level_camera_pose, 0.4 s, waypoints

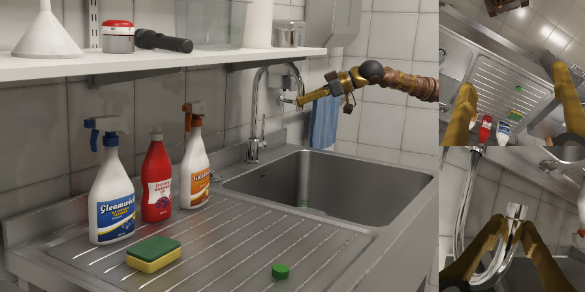R 254 219 1447, -88 44 19, -21 0 -98, 22. L 456 20 849, 0 100 0, 17 0 -98, 100. Camera 1357, 1 25 97, 100 -3 0
R564555612412544519479500402022 L614505462500600500517500402100

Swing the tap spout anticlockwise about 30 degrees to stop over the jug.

R570555620411544511488500401012
